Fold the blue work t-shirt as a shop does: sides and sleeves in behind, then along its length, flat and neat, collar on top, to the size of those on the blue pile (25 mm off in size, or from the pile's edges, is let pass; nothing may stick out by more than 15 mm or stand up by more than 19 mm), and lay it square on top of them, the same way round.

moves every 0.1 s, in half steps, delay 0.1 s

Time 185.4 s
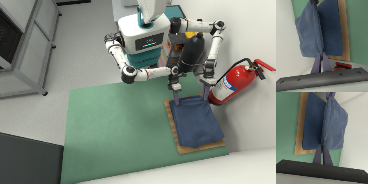C562 R570730348523579444513440421007e485657363 L622730356505579439487561578008e643661466

R495520518508500502500 L497520519508500502500
R496520521508500502500 L497520519509500500500
R497520519506500501500 L497520519509500500500
R495518518506500501500 L495516518508500502500
L496510512
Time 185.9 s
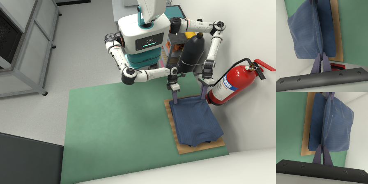C562 R568735352522583449513446417007e485660363 L621735361504584445487555583008e643661467

R500502504
hold
hold
hold
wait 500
Le500492496
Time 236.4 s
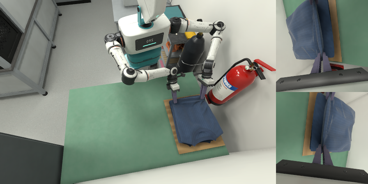C562 R568736353522584450514447417007e485661363 L621736362503584446486554583008e643661467

Le498480490
Re501500498 Le498472490
Le497464487
Le497464489
L500502500502500501500e496466487
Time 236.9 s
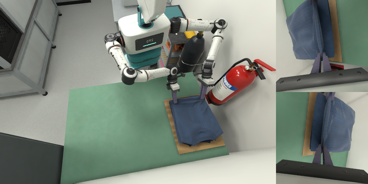C562 R568736353522584450514447417007e485660363 L621736362504584446486554583008e643656466

L500502500e494466486
Le494462486
Le492466485
hold
hold
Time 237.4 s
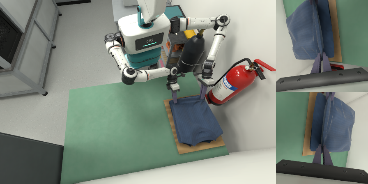C562 R568736353522584450514447417007e485660363 L621736362503584447486553583008e641647462

R500500500
hold
hold
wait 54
R498504504487500498500 L500504504487500498500
R497508505475500496500 L499508506475500496500e514546548
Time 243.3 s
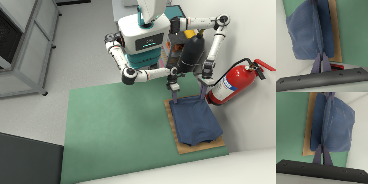C562 R568736353522583449513446417007e485661363 L621736362504584446486554583008e641646462

R500506509473500495500 L498508508471500494500e514558556
R501504507475500496500 L499504506473500495500e509550549
R498504504477500497500 L499502502477500497500
R499502502481500497500 L501500503481500497500
R501502503487500498500 L501500503486502497500e499524524
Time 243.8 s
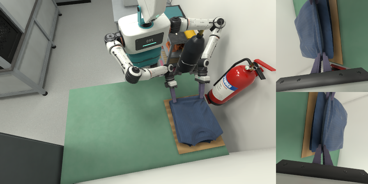C562 R568738355525568431511427432007e491662366 L621738363506569428489573568008e643658474

R499500502492500498500 L499500502490502497500
L500500500496500500500
R500498500498500499500
hold
hold
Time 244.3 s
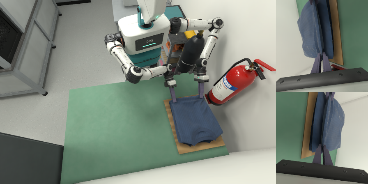C562 R568738355526564427510423437007e493664367 L621738364507564424489577563008e643662477

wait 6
R501498498500500500510 L500498500500500500510
R500494496500500500519 L500496496500500500518
R501492494 L501492494
R501490494500500500527 L502490492500500500526
R502490492 L502490492
